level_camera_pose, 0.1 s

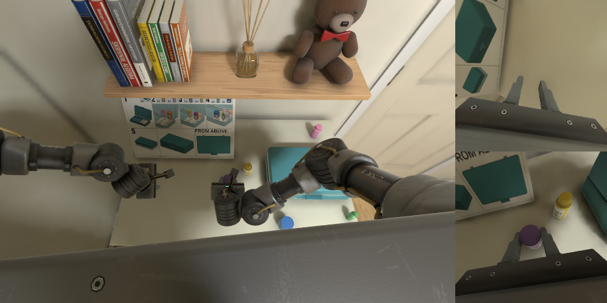R 2 765 310, 1 71 71, 100 0 -1, 37. L -259 733 295, 0 93 37, 3 37 -93, 32. Base. Head -6 60. Camera 1619, 0 87 50, 100 0 0
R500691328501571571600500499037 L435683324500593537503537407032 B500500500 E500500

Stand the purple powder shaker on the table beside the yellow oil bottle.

R500691328501571571600500499058
